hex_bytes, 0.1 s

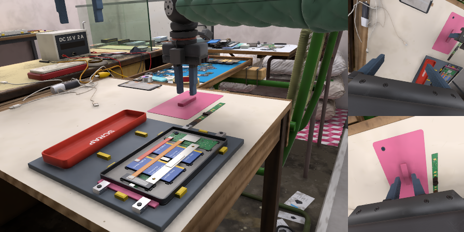R 20 214 719, 0 100 0, 82 0 -57, 30. L -235 18 741, 0 100 0, 88 0 -48, 110. Camera 253, -2 37 93, 100 6 0

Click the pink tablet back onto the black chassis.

805800856800800800BAB800801800800800800000
